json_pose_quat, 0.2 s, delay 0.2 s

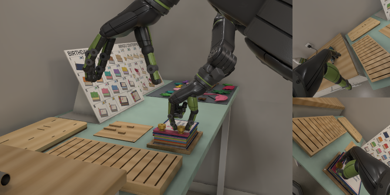R 400 -82 48, 0 1 -100, 99 17 0, 10, tips 15 28 124, 16 64 126, 6 44 74, -10 40 66, -21 39 59. L 457 239 240, 0 0 -100, -100 0 0, 96, tips 15 12 123, 21 -106 124, 4 -106 125, -13 -107 122, -28 -104 102. Base. Camera 261 763 331, 27 -93 -23, -96 -29 2
{"right": {"position": [0.400, -0.082, 0.048], "rotation": [0.004, -0.645, -0.764, -0.002], "gripper": 0.010, "thumb": [0.015, 0.028, 0.124], "index": [0.016, 0.064, 0.126], "middle": [0.006, 0.044, 0.074], "ring": [-0.010, 0.040, 0.066], "little": [-0.021, 0.039, 0.059]}, "left": {"position": [0.457, 0.239, 0.240], "rotation": [0.001, 0.707, -0.707, -0.001], "gripper": 0.096, "thumb": [0.015, 0.012, 0.123], "index": [0.021, -0.106, 0.124], "middle": [0.004, -0.106, 0.125], "ring": [-0.013, -0.107, 0.122], "little": [-0.028, -0.104, 0.102]}, "base": [0.000, 0.000, 0.000]}

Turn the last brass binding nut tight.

{"right": {"position": [0.401, -0.081, 0.047], "rotation": [0.002, -0.918, -0.396, -0.002], "gripper": 0.000, "thumb": [0.016, 0.039, 0.121], "index": [0.017, 0.051, 0.122], "middle": [0.006, 0.044, 0.069], "ring": [-0.010, 0.040, 0.061], "little": [-0.020, 0.040, 0.056]}, "left": {"position": [0.457, 0.240, 0.240]}}
